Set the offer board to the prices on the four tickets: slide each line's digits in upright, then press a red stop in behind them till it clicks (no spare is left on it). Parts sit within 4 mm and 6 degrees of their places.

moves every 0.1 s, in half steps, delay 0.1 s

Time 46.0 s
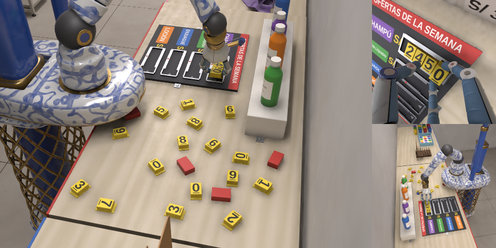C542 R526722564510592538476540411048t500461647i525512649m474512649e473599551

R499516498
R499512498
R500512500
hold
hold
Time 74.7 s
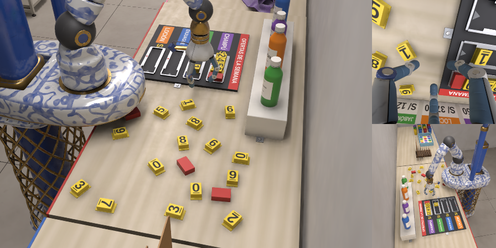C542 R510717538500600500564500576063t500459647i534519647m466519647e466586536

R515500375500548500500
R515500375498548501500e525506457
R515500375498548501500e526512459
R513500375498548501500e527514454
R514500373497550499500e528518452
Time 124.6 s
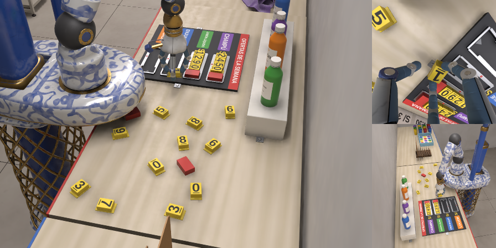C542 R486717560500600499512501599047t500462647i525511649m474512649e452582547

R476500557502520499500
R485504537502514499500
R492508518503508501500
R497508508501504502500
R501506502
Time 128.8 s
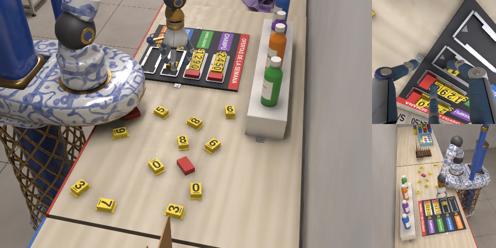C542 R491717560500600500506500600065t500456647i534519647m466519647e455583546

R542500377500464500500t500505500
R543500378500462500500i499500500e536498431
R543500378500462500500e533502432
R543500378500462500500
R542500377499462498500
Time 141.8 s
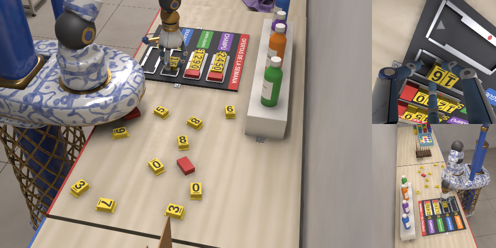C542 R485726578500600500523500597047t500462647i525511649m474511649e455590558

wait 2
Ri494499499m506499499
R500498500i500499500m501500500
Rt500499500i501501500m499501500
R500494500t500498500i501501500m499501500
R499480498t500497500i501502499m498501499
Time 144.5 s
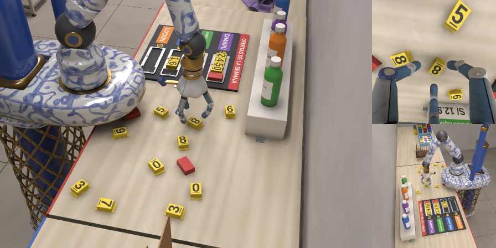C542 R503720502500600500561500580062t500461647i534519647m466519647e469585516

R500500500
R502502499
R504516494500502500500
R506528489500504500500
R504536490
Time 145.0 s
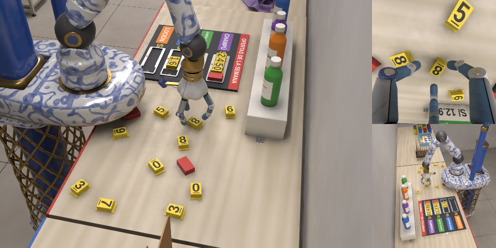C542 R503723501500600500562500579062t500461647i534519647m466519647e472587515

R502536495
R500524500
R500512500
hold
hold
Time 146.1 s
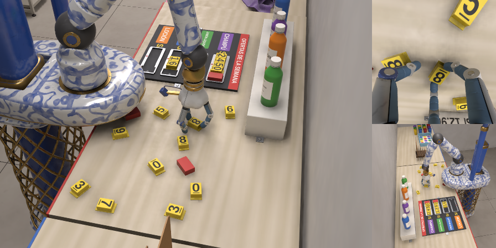C542 R504729500500600500562500578050t500461647i526514648m473515648e476590512

Ri488494498m512494498
Ri488496497m512496497
Ri488498497m512498497
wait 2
R498484505e489490515
R495466513500498500500e473476529
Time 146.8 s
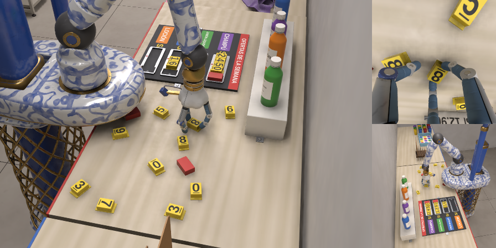C542 R504728500500600500562500578047t500461647i525511649m474511649e475590513

R488450540500494500500e456466540
R480448567500490500500
R472464594500484500500
R465482614500478500500
R463494624500476500500
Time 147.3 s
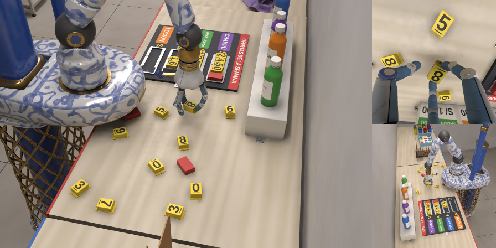C542 R499718516501600500554500584047t500461647i525511649m474511649e463582526

R461498626501476502500
R463500626501478502500
R464500623501478502500
R465500620500478500500
R466500611502480499500e465506558
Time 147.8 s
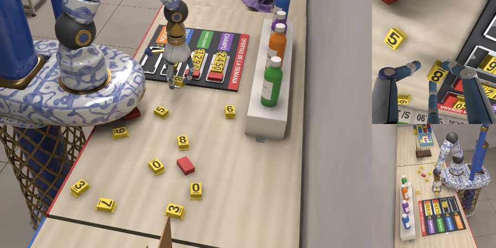C542 R489718549500600499536501593047t500461647i525511649m474511649e454581543

R472500594503482501500
R479500569503486501500
R488506544500492500500
R493510525500496500500
R498510510
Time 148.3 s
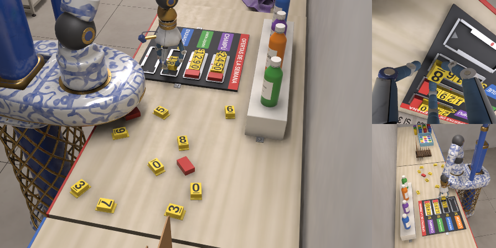C542 R482718569500600499524501597047t500461647i525511649m474511649e450584552

R500506500
R500502500
hold
R500500500
hold
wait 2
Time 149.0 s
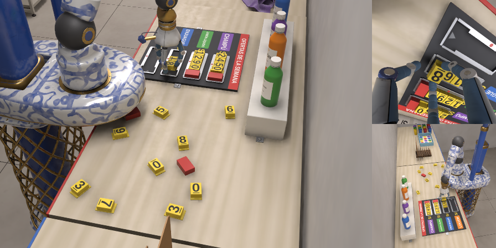C542 R482720569500600500524500597047t500461647i525511649m474511649e450584552

R502508499
R504516498
R502520499
R499520498
R499518498
R500516500
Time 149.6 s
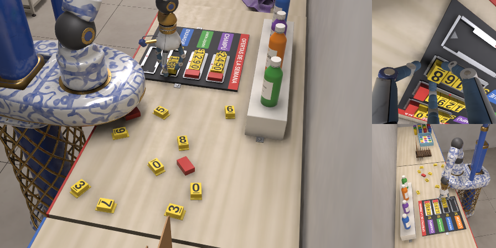C542 R483724569500600500524500597047t500461647i525511649m474511649e454587554

R500512500
R502506499502500499500
hold
R500502500
hold
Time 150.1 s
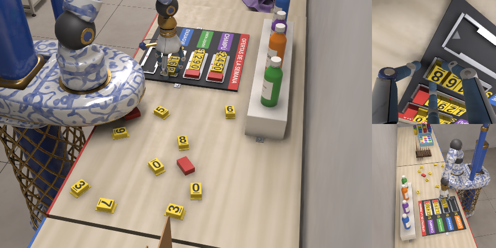C542 R483726569500600500524500597047t500461647i525511649m475511649e456588554

hold
R502500506
R504498516
R508500529
R509500537
R508500536
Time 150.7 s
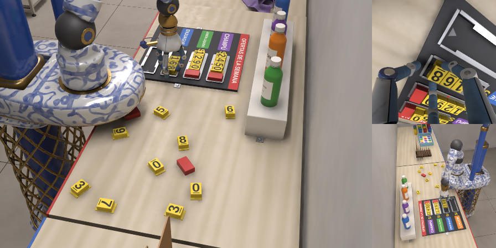C542 R484726573500600500524500597047t500461647i526510649m475510649e455589557

R506500526
R504500514
hold
hold
hold
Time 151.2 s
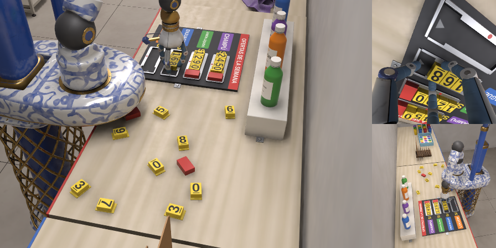C542 R485726578500600500524500597047t500461647i526510649m475510649e454590559

Ri494500499m506500499
R500498500i500499500m500499500
Rt500499500i501500500m499500500
R500494500t500498500i501501500m499501500
R501480497t500497500i501502499m499502499
R502466490t500496500i502502499m498502499
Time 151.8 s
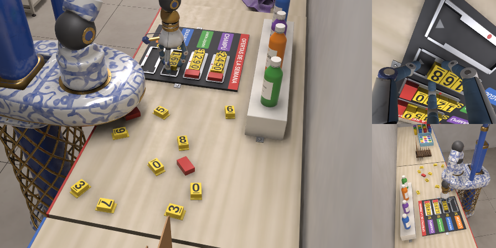C542 R485725578500600500524500597050t500460647i528511649m473511649e453589558

R506460463500506500500t500493500i507506498m493506498
R510466431500510500500t500496500i508508499m492508499
R516480398498516501500t500499500i505506499m494507499
R519492379498520501500t500503500m498504499
R520500370500524500500t500504500i499501499e524488443
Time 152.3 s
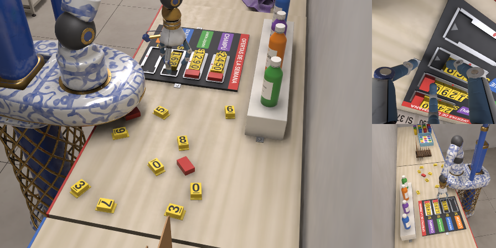C542 R488717561500600500532500595066t500455647i534518648m466519647e453582545

R518500367500524500500t500505500
R516500366498524501500t500505500m501500500
R511500365498522501500
R506500368498522501500
R501500367498524501500
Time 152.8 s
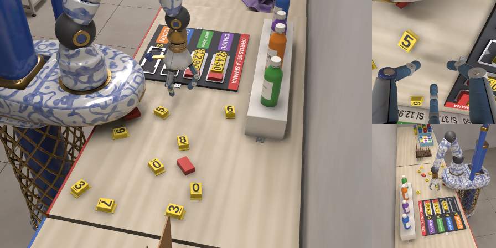C542 R492717526500600501551499586061t500461647i533519647m467519647e460580527

R494500366498524501500
R488500366500524500500
R478500368499524498500
R470500370497524499500e500504437
R461500373498522501500e497506441
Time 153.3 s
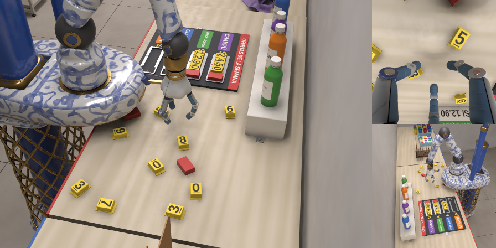C542 R489717491501600501569499573061t500461647i533519647m467519647e461580507

R451500377498522501500e494506438
R444500387498522501500
R443502400498522501500
R454510426498516501500
R469516452498510501500
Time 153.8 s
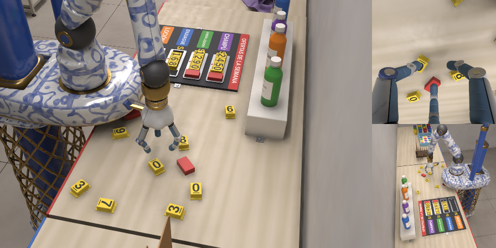C542 R476718462500600501581499558061t500461647i533519647m467519647e458582491

R484514476498506501500
R494506490
R497502499
hold
hold
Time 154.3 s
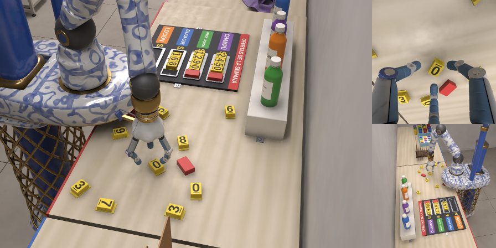C542 R473720457500600500584500555061t500461647i533519647m467519647e458583488

hold
R504514488500498500500
R506530478500496500500
R506538482
R501536493
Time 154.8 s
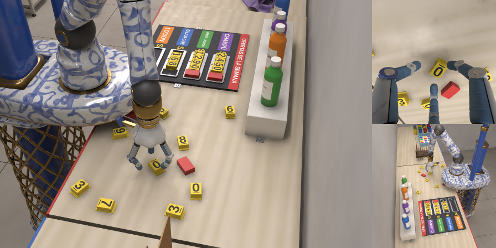C542 R474725454500600500583500556061t500461647i533519647m467519647e461587483

R500524500
R498512501
R500504500
hold
hold
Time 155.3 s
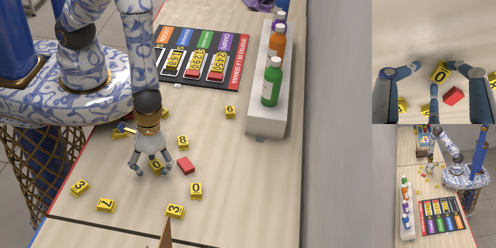C542 R474729454500600500583500556061t500461647i533519647m467519647e462590480

hold
Ri491495500m509495500
Ri492496501m508495501
Ri492496501m508495501
Ri491495500m509495500
Ri491495500m510495500
Ri490495500m511496499
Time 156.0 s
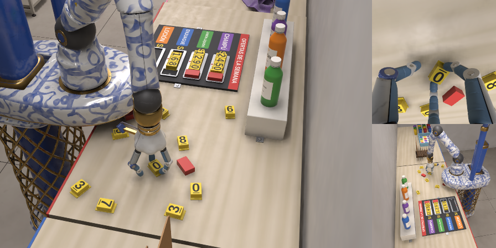C542 R474729454500600500583500556049t500461647i526514648m474514648e462590480

Ri488496498m512497498
Ri488497498
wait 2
R502484504
R506466510500498500500
R521452530500494500500
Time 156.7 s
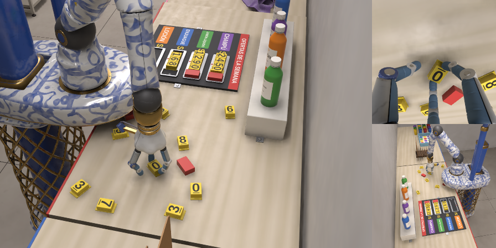C542 R474726454500600500583500556048t500461647i526512650m474512650e461587483

R537450552500490500500
R548464580500484500500
R552482600500480500500
R550492609500478500500e514492574
R543498614501478502500e513494573
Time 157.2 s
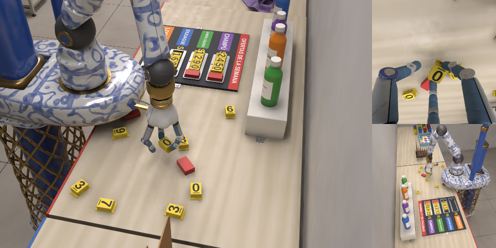C542 R485718473500600500575500567047t500461647i526512650m474512650e462581502

R534500618500478500500e506496567
R524500620502478499500
R516498621502478499500
R509498622502478499500
R503500622500478500500
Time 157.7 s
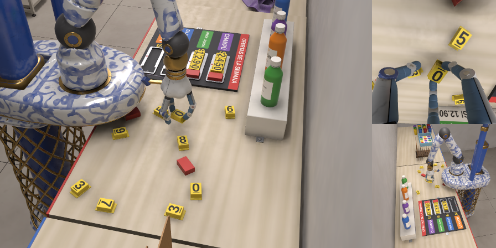C542 R491717505500600499560500580047t500461647i526512650m475512650e461580520

R496500621500478500500
R490500621503476501500
R485498621503478501500
R483498620502478499500e472504563
R481498621502478499500
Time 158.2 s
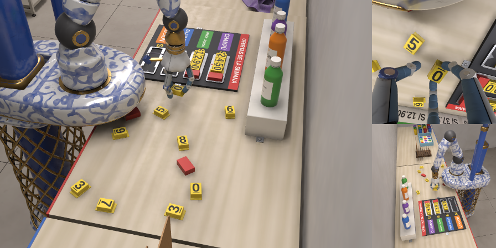C542 R489717537500600499543501590047t500461647i526512650m475512650e456580537

R478500615502478499500
R479500606502480499500
R480500588503484501500
R485500569501488502500
R493506542500492500500
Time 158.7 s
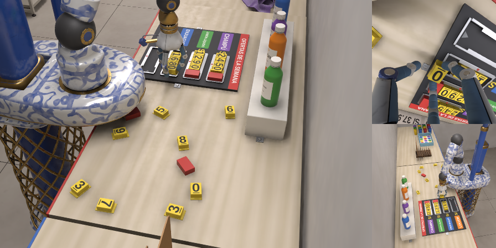C542 R483718564500600500527500596047t500461647i526512650m475512650e450582549

R497510523502496499500
R499508509
R498506501
hold
R500502500
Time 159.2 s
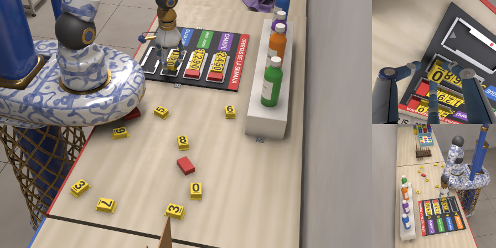C542 R482720569500600500524500597047t500461647i526512650m475512650e450584551

hold
hold
hold
R500506500
R502514499
R503518501
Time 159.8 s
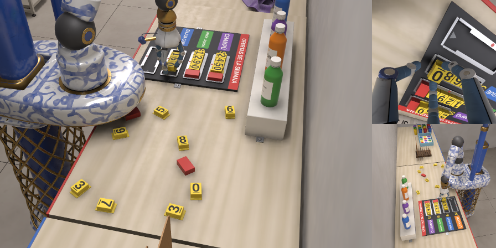C542 R483721569500600500524500597047t500461647i526512650m475512650e452585552

R500520500
R498518501
R500516500
R502510499
R500506500
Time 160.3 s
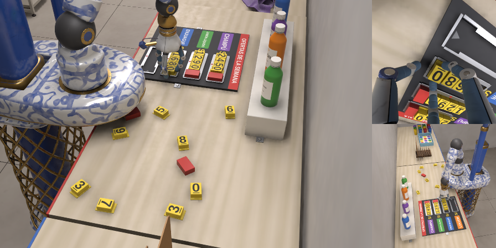C542 R483726569500600500524500597047t500461647i526512650m475512650e455588554

hold
hold
hold
R502500506
R504500514
R506500526
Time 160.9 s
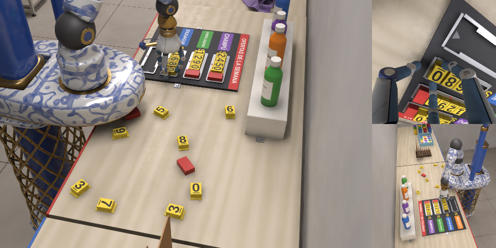C542 R483726570500600500524500597047t500461647i526511650m475512650e455588555

R509500533
R509500531
R505500524
R504500516500500500500
R503500507
